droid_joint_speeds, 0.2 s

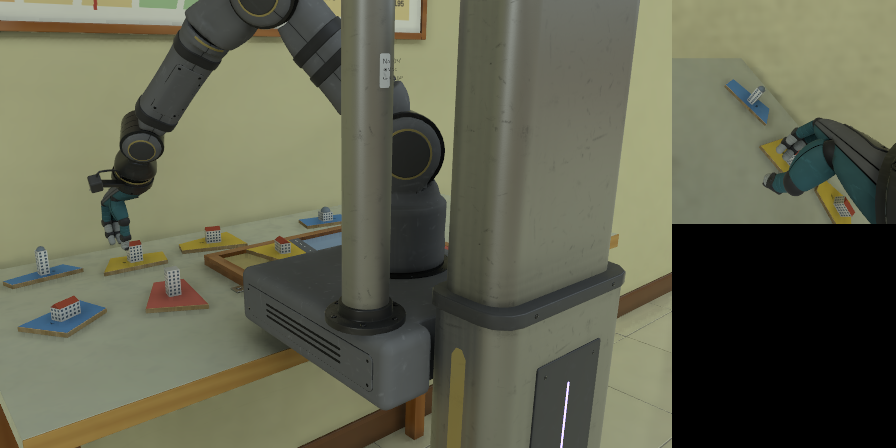R joints -57 32 -24 107 -33 14 66, 484 257 76, 0 0 -100, 100 7 0, 30, tips 13 18 105, 18 61 106, 4 60 106. Torso joints 538. Base. Camera -530 552 378, 77 -58 -27, -60 -80 0

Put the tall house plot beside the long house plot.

[0.74, 0.27, 0.38, -0.55, 0.22, 0.17, -0.45, 0.64, 0.000, 0.000, 0.000, 0.000, 0.000, 0.000, 0.000, 0.000, 0.000, 0.000, 0.000, 0.000, 0.00]
